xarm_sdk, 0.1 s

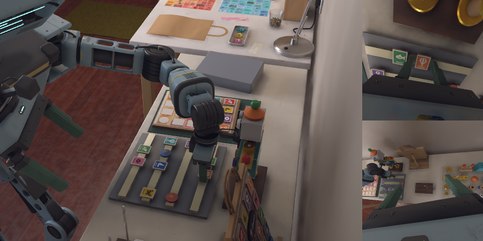R 610 -209 452, 54 36 -76, 50 -87 -5, 110. L 619 250 33, -1 1 -100, 29 -96 -1, 46. Base. Camera 1055 -569 951, -42 66 -62, 85 53 -1
right.set_servo_cartesian([609.6, -209.3, 452.1, -176.0, -40.5, 27.3])
right.set_gripper_position(850)
left.set_servo_cartesian([619.2, 249.6, 33.2, -179.4, 0.2, 16.9])
left.set_gripper_position(356)
base.move(0.0, 0.0, 0.0)

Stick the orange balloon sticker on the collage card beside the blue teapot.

right.set_servo_cartesian([609.8, -209.5, 452.0, -176.1, -40.5, 27.4])
left.set_servo_cartesian([619.2, 249.6, 32.4, -179.7, 0.6, 16.9])
left.set_gripper_position(225)
